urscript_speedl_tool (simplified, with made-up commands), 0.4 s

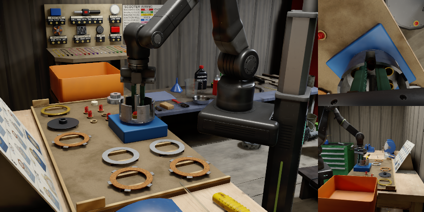R -62 376 1140, 0 100 0, 100 0 -9, 14. Base. Camera 1357, 1 32 95, 100 -2 0

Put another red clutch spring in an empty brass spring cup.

speedl(in_tool([0.001, 0.000, 0.005, 0.00, 0.00, 0.00]), a=5)
rq_move(188)
set_base([0.000, 0.000, 0.000])
